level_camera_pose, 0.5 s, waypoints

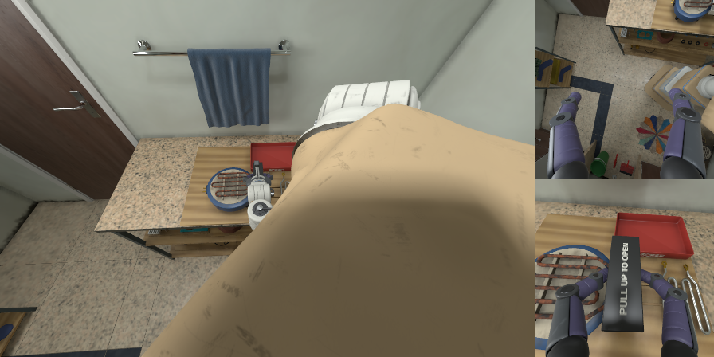R -31 625 445, -5 64 77, 100 0 7, 37, tips 0 -28 145, 0 26 146. L -360 195 -196, -25 90 35, 95 15 29, 126, tips 0 75 146, 0 -74 147. Base. Head -63 55. Camera 787, 1 82 57, 100 -2 0
R492656361495564577600500507037t500500500i500500500 L410549201475590535595515529126t500500500i500500500 B500500500 E500500

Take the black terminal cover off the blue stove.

R532655378530563571593499462022t500527489i500464484 E501500
